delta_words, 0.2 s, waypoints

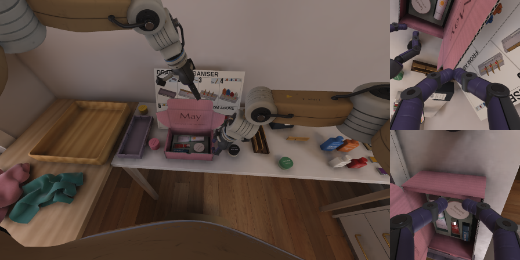R 82 523 327, -22 93 30, -13 28 -95, 18, tips 0 -18 146, 0 17 147. L 4 335 425, 35 92 18, -39 -3 92, 0, tips 0 5 146, 0 -8 147. Base. Head 6 52. Camera 612, 0 79 61, 100 0 0

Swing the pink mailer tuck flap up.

R down 5 open 1t500500500i500500500 L right 5 down 11 away 1 tipaway 0 open 1t500496498i500505498 B500500500 E499500
